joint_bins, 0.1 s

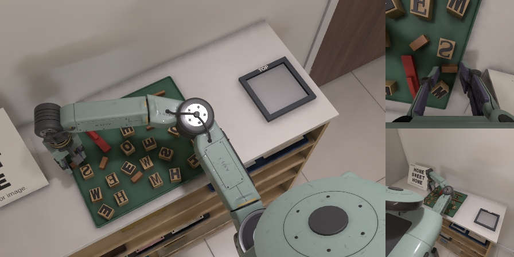R joints 14 107 -88 76 -74 96 -123, 763 249 42, 0 0 -100, -9 100 0, 46. Torso joints 569. Base. Camera 147 267 1226, 36 -27 -89, -61 -79 -1

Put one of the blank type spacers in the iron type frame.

128 127 128 129 128 127 128 98 128 128 128 128
